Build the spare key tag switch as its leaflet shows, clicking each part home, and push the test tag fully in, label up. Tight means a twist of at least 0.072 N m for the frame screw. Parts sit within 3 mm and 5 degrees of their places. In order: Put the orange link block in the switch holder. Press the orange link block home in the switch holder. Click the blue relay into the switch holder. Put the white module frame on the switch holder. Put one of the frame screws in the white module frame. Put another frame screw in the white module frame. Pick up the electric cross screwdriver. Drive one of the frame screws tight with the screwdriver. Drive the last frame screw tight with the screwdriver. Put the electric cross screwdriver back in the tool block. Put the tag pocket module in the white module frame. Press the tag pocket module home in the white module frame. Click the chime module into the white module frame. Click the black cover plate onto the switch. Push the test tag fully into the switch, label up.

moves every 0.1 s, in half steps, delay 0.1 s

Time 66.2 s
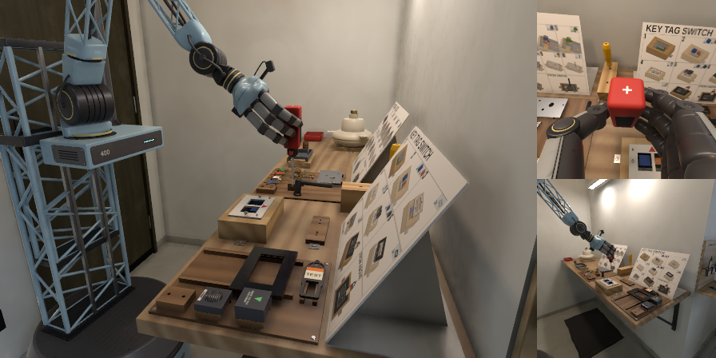C518 R510535474576562479473499404036t500467675i530526677m500526678r470525678e388407516

R404504490
R428508492500500500500
R452512494
R478510497
hold
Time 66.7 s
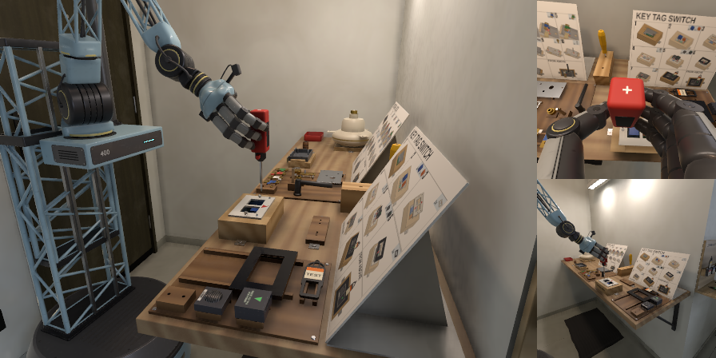C518 R491537471576562478473499404036t500467675i530526677m500526678r470525678e375403518

hold
hold
hold
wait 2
R500506500
R500512500500500503500
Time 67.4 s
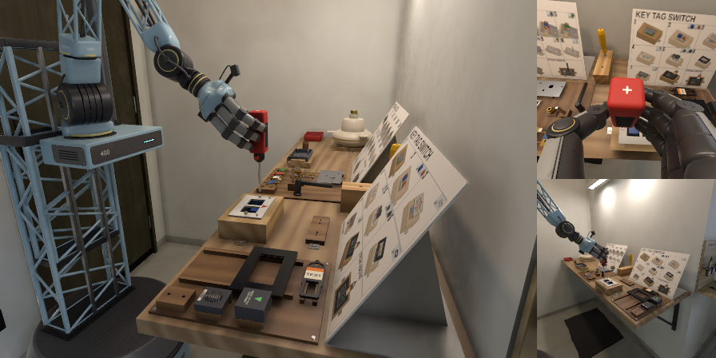C518 R490537471576562478473499404036t500467675i530526677m500526678r470525678e375403518

R500514500
R500512500
R498512501
R497512500
R497518500
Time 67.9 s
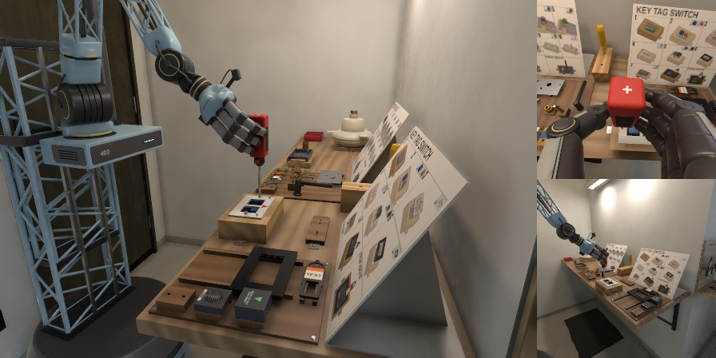C518 R491540471575562478473499404035t500467675i530526677m500526678r470525678e378404516

R500520500
R500520500
hold
R499520498
hold
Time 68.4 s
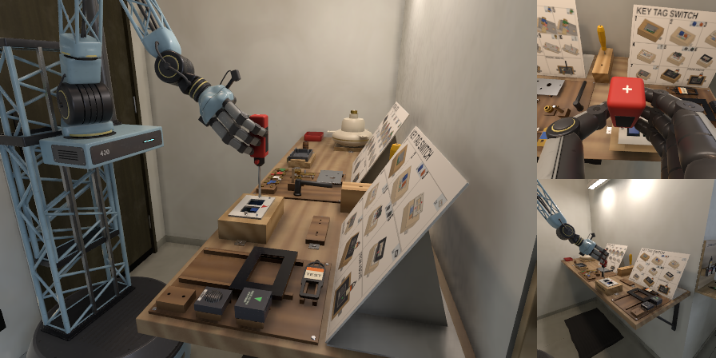C518 R491540471576562478473498404035t500467675i530526677m500526677r470525678e378404516

hold
hold
hold
hold
hold
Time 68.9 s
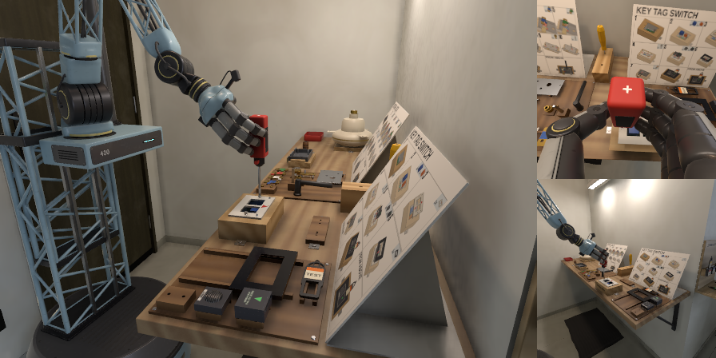C518 R491541471576562478474499404035t500467675i530526677m500526677r470525678e378404516

hold
hold
hold
hold
hold
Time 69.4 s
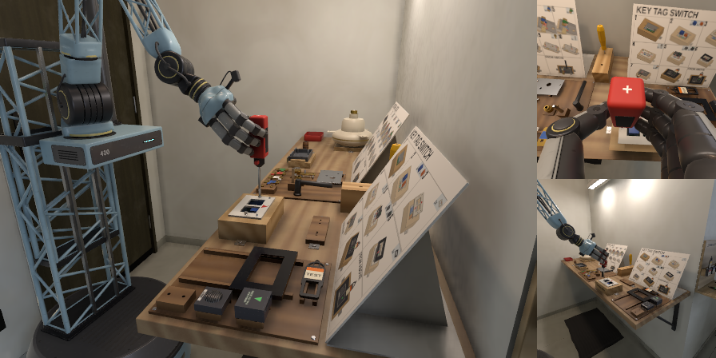C518 R491541471576562478474499404035t500467675i530526677m500526677r470525678e378404516

hold
hold
hold
hold
hold
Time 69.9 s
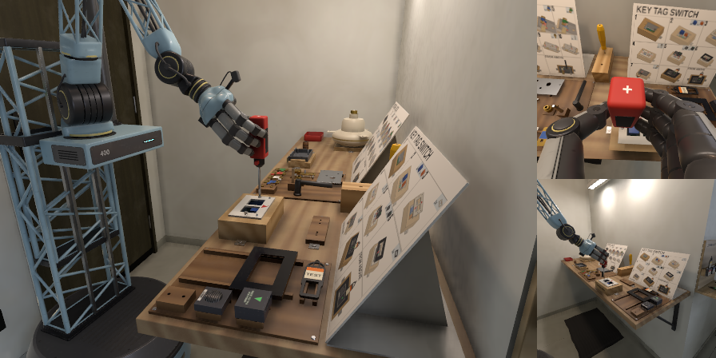C518 R491541471575562478474499404035t500467675i530526677m500526677r470525678e378404516

hold
hold
Rr500482494
hold
hold
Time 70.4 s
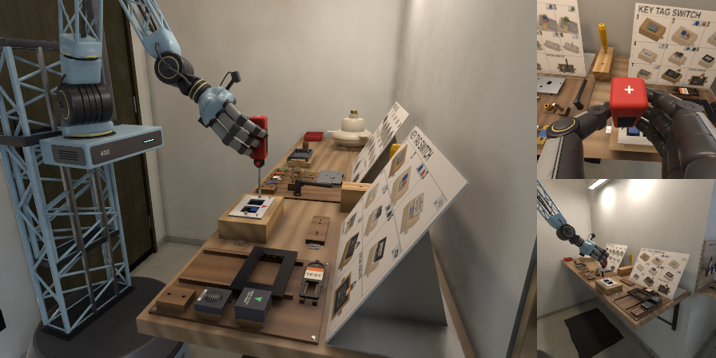C518 R491541471576562479475498403035t500468674i530527678m500527678r470527678e378404515

R499510498501500502500
R499506498501496502500
R499504498503494500500
R498498497503494500500
R495482486
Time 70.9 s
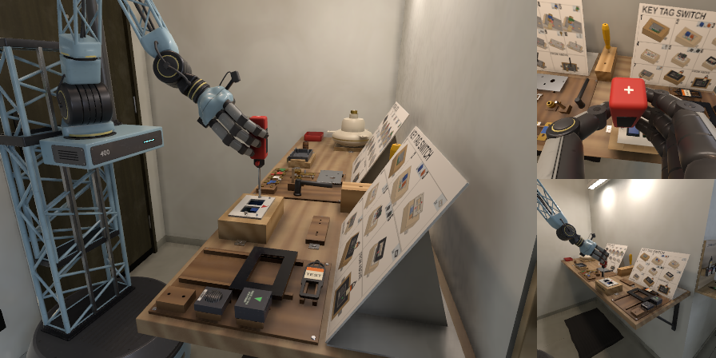C518 R490541471576562483480499402035t500468675i530527678m500527678r470527678e377404513

R492468473500500500500
R483466442500504500500
R476482415500506500500
R472496398500508500500
R472500401500508500500
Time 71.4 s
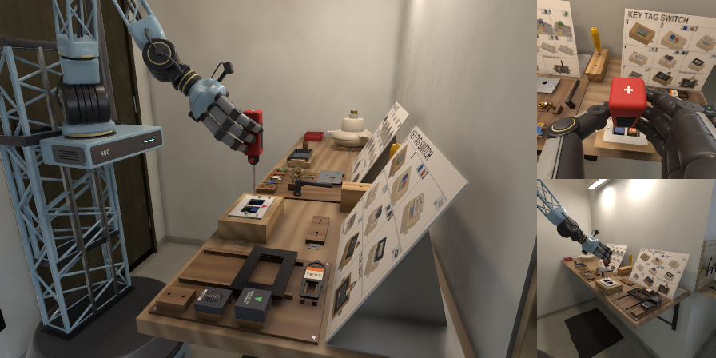C518 R486536454576563481477499403036t500468675i530527678m500527678r470526678e372404509

R476504425500506500500
R485508451499504498500
R495504476
R498500494498502501500
hold
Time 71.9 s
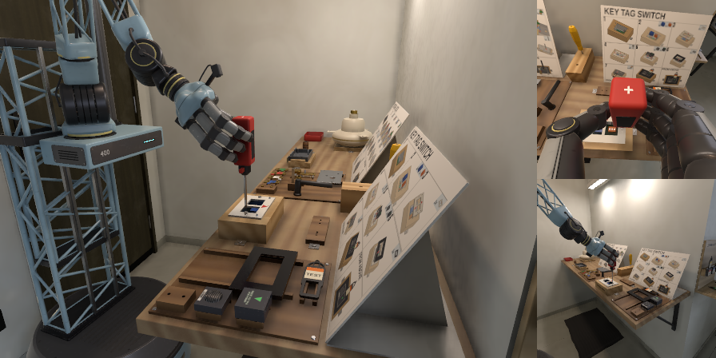C518 R483537442575562479474498404036t500468675i530527678m500527678r470526678e372406503

hold
R500500500
hold
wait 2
R500504503499502498500
R501512504
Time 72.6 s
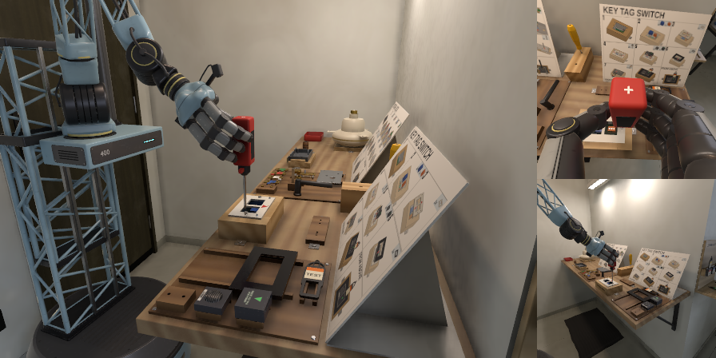C518 R483537442575563478473498404036t500468675i530527678m500527678r470526678e372406504

R500514503
R497514500500502500500
R497512500
R500512503
R500516500
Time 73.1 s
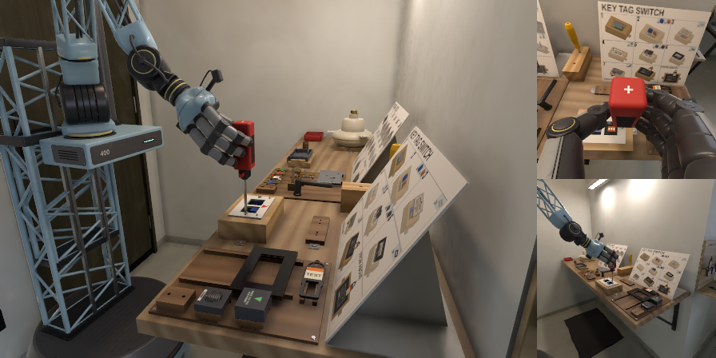C518 R483540443575562476472498404035t500468675i530527678m500527678r470526678e375406503

R500520500
R498520501m500485496r500484496
R498520501501500502500
hold
hold
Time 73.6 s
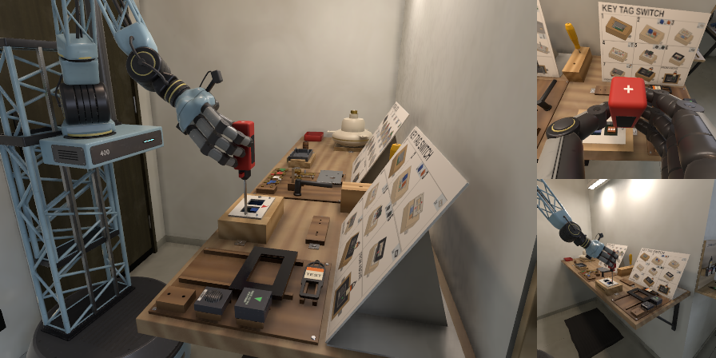C518 R483540443576561476472498404035t500468675i530527678m500527678r470526678e375407502

hold
hold
hold
hold
hold
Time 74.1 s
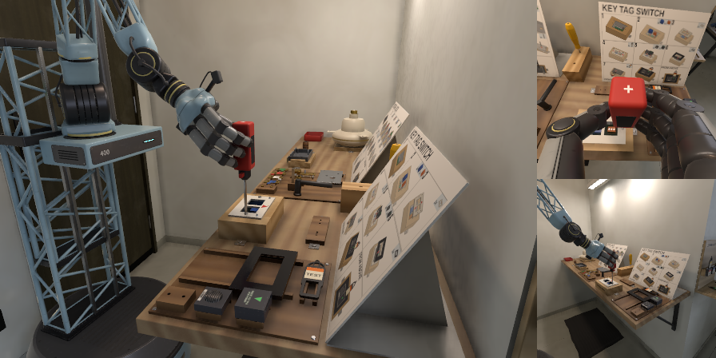C518 R483541443576561476472497404035t500468675i530527678m500527678r470526678e375407502

hold
hold
hold
hold
hold
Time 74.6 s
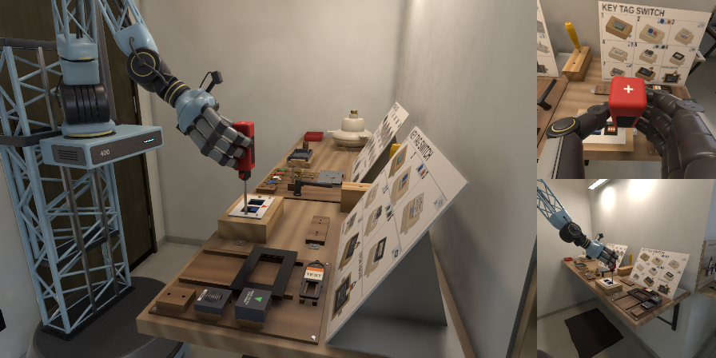C518 R483541443576561476472497404035t500468675i530527678m500527678r470526678e375407502

hold
hold
hold
hold
hold
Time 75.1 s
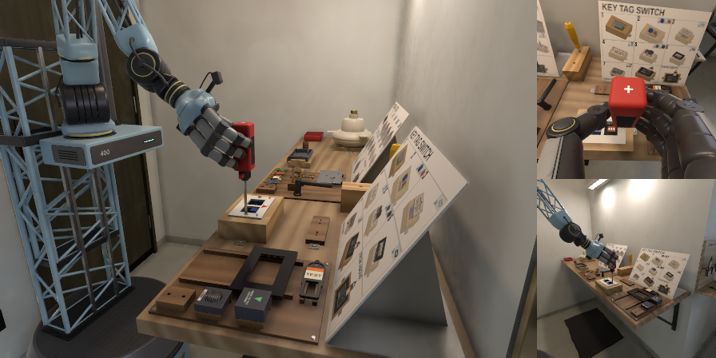C518 R483541443575561476472497404035t500468675i530527678m500527678r470527678e375407502

hold
hold
hold
hold
hold
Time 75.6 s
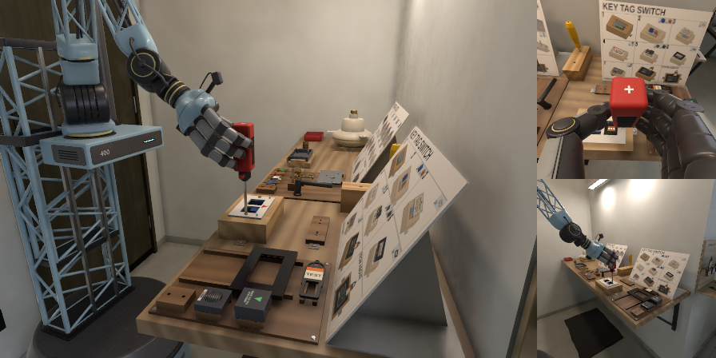C518 R483541443576561477473497404035t500468675i530527678m500527678r470527679e375407502

hold
hold
Rm500483495r500481494
hold
hold
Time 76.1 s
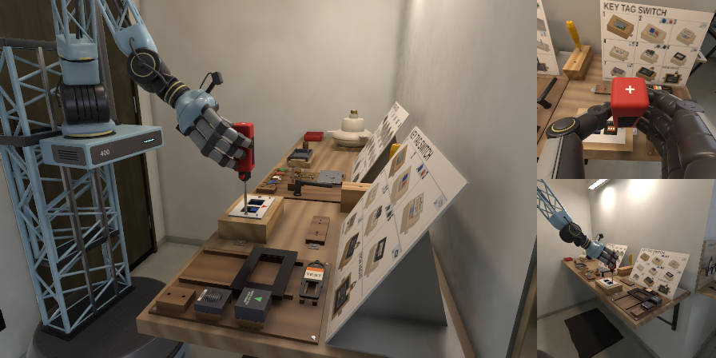C518 R483541443576561477473497404035t500469674i530527678m500528678r470528679e375407502

hold
hold
hold
hold
R499510498503500500500
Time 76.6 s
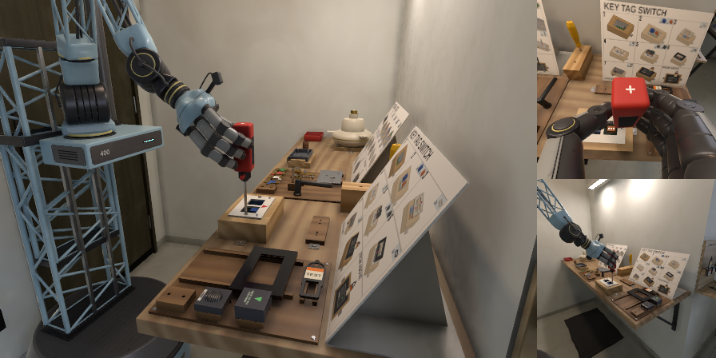C518 R483541443576561477474497404035t500469674i530527678m500528678r470528679e375407502

R499506498503496500500
R500502497503494500500
R502496499503494500500
R511480504
R525464513
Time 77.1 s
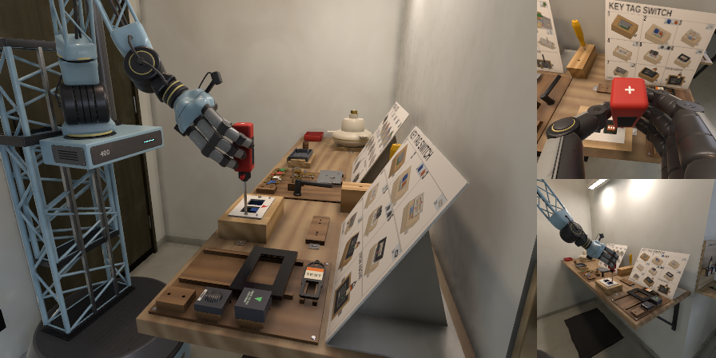C518 R483541443576562482479498402036t500468675i530527678m500527678r470527679e373407500

R552464528
R578480539500502500500
R597490544500504500500
R600492549
R599492550499504498500
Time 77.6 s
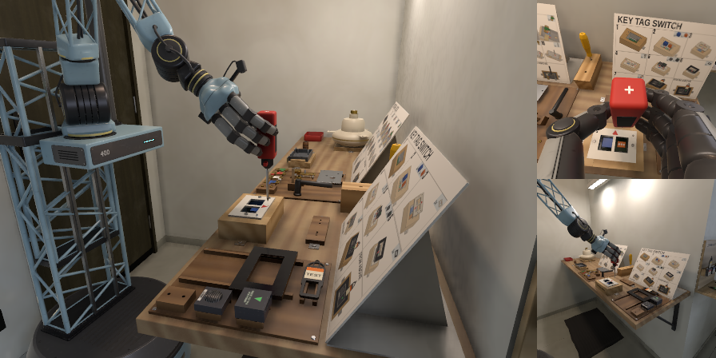C518 R501535451576562481478498403035t500468675i530527678m500527678r470527679e381408503

R599494547e558516506
R603494549e558520503
R602494548500504500500e561520511
R598494549e564520521
R598492549e569520531
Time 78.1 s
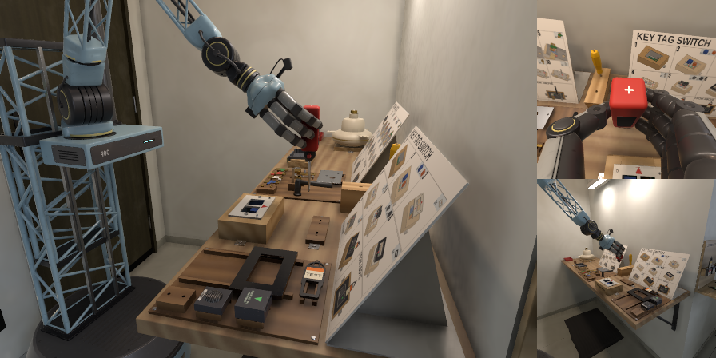C518 R528534464575562479475498403035t500468675i530527678m500527678r470526679e397413506

R595494545499502498500e569522538
R591494544499504498500e567524542
R588496543
R590496545499502498500
R574502537499502498500
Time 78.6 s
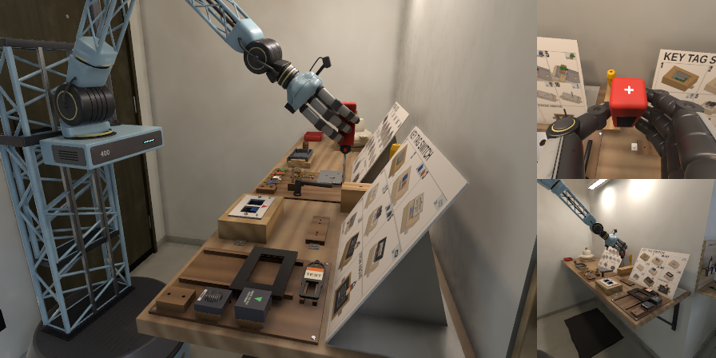C518 R553533476575562478473498404035t500468675i530527678m500527678r470526679e415419517

R549512525
R526514511
hold
hold
hold
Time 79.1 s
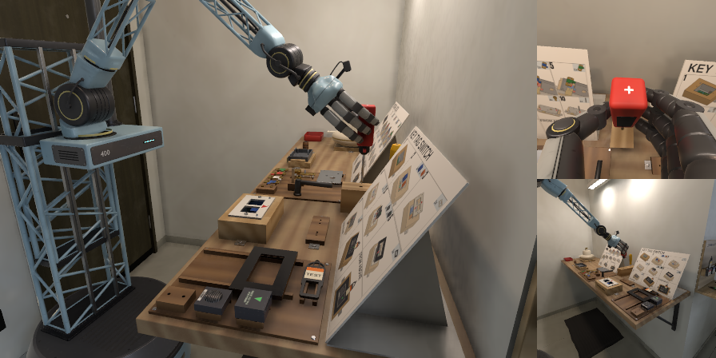C518 R563535481575562477472498404035t500468675i530527678m500527678r470526679e421423522

hold
hold
hold
R500508500500502500500
R500520500498504501500
R500528503e518510507
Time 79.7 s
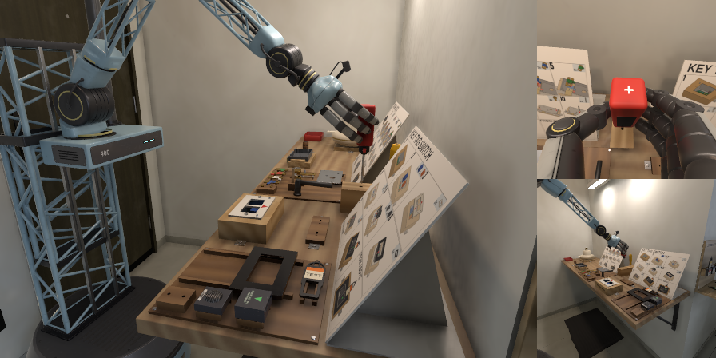C518 R563537481575562476472498404035t500468675i530527678m500527678r470526679e423424524

R498532501e514512492
R498542497e518518484
R500554500e523522480
R500548500e521520481
R498538501e517518482
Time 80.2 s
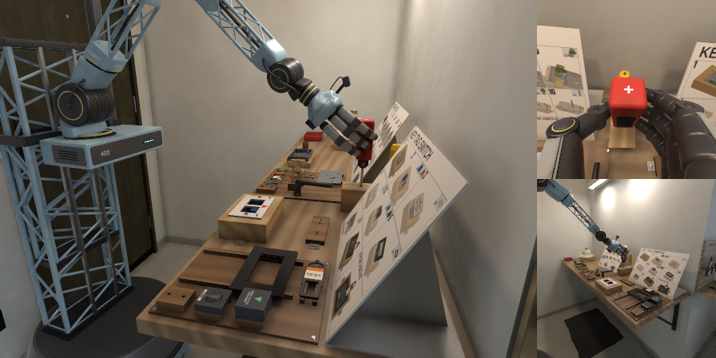C518 R563548481574562475471497404035t500468675i530527678m500527678r470526679e428429520

R498526501e510512487
R500516500e507508492
Re504504495
hold
R498498501
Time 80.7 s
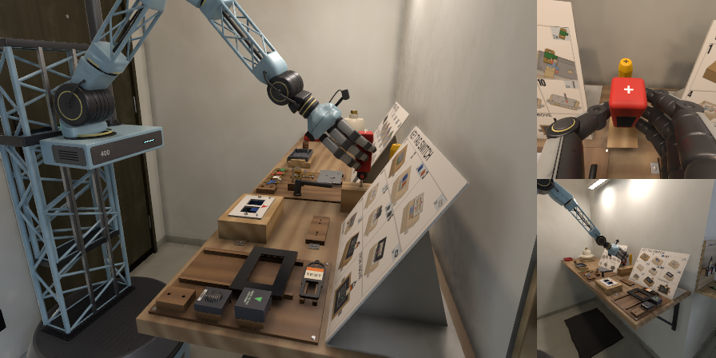C518 R563554481574562475471497404035t500468675i530527678m500527678r470526679e430431519

hold
R500500500t500521494i500491498r500491497
Rt500514499i500501502m500495500r500500501
Rt500489507i500539505m500517505r500529506
Rt500457506i500574494m500544504r500576493
R499502498501500502500t500443501i500585479m500550502r500588479
